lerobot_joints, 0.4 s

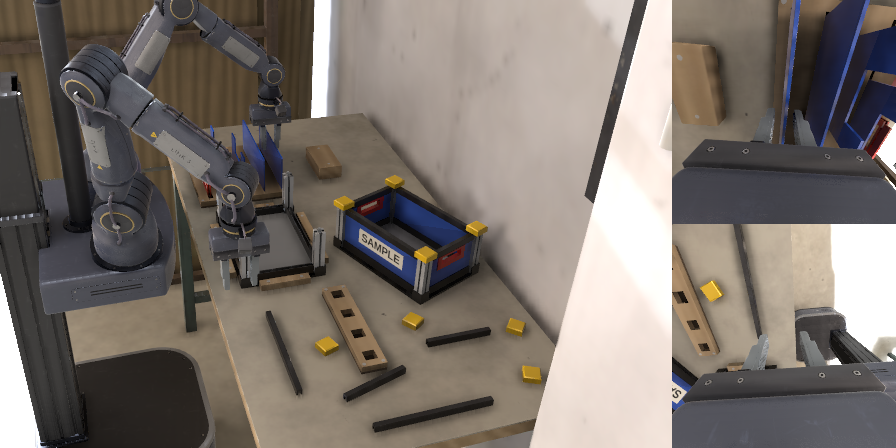R joints 18 -5 -20 120 -21 54 63, 260 -423 147, 0 1 -100, -100 0 0, 45. L joints -5 37 -17 90 -12 51 -91, 507 282 72, 0 0 -100, -100 1 0, 26. Torso joints 503. Base. Camera 6 -1636 1086, 29 79 -54, 95 -32 4
{"right_j1.pos": 17.8, "right_j2.pos": -4.6, "right_j3.pos": -20.1, "right_j4.pos": 119.6, "right_j5.pos": -21.3, "right_j6.pos": 54.3, "right_j7.pos": 63.0, "right_grip.pos": 41, "left_j1.pos": -4.9, "left_j2.pos": 37.4, "left_j3.pos": -17.2, "left_j4.pos": 90.5, "left_j5.pos": -12.3, "left_j6.pos": 51.1, "left_j7.pos": -91.5, "left_grip.pos": 24, "t1.pos": 503.3, "forward.pos": 0.0, "left.pos": 0.0, "turn_left.pos": 0.0}

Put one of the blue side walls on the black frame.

{"right_j1.pos": 17.8, "right_j2.pos": -4.6, "right_j3.pos": -20.1, "right_j4.pos": 119.6, "right_j5.pos": -21.3, "right_j6.pos": 54.2, "right_j7.pos": 63.0, "right_grip.pos": 41, "left_j1.pos": -4.8, "left_j2.pos": 37.5, "left_j3.pos": -17.2, "left_j4.pos": 90.4, "left_j5.pos": -12.3, "left_j6.pos": 51.1, "left_j7.pos": -91.5, "left_grip.pos": 0, "t1.pos": 503.3, "forward.pos": -0.1, "left.pos": -0.1, "turn_left.pos": 0.0}
